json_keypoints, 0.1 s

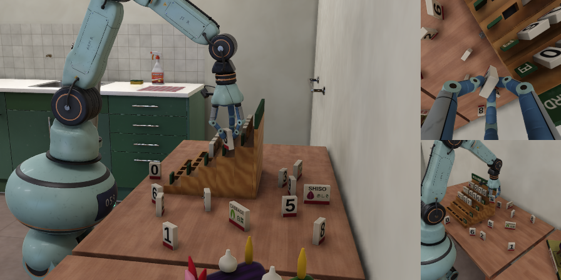R 439 31 1043, 8 6 -99, 88 46 10, 18, tips 0 -21 147, 13 8 147, -12 8 146. Base. Camera 613 -1229 1333, -18 96 -24, 98 18 0
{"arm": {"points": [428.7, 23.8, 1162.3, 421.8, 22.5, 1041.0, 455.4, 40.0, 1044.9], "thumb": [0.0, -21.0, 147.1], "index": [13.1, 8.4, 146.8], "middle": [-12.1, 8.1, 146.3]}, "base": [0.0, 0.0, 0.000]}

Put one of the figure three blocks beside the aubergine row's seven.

{"arm": {"points": [392.9, 58.6, 1171.1, 392.5, 63.8, 1050.7, 414.4, 71.3, 1053.2], "thumb": [0.0, -15.0, 145.0], "index": [12.6, 7.8, 146.5], "middle": [-6.9, 1.4, 142.6]}, "base": [-0.1, 0.0, 0.000]}
